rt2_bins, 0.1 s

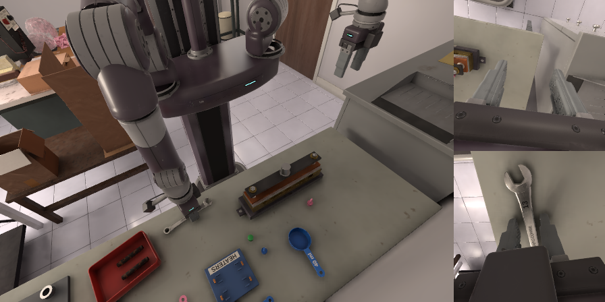R 315 -256 834, -1 0 -100, 99 14 -1, 30. L 270 349 1092, -1 -1 -100, -1 100 -1, 60. Base. Camera 632 -238 1436, -60 25 -76, 48 87 -9

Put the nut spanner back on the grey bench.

0 128 128 131 128 128 128 173 128 128 128 128 128 128 92 128 128 128
